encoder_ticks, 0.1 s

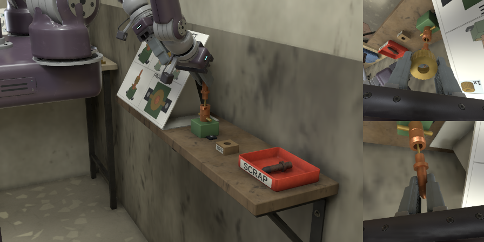R joints -23 6 66 91 -7 -28 3, 470 -4 157, 63 33 -70, -46 89 0, 15. L joints -1 -17 70 98 81 30 -128, 400 76 211, 35 -50 -80, 82 57 0, 41. Torso joints 847. Base. Camera -130 -1035 438, 43 84 -32, 89 -45 0
1791,2113,2803,3081,1964,1727,2082,15,2042,1852,2844,3168,2972,2387,587,41,847,0,0,2048

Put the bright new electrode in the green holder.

1790,2127,2809,3072,1969,1715,2078,0,2042,1852,2844,3169,2971,2388,587,1,847,0,0,2048
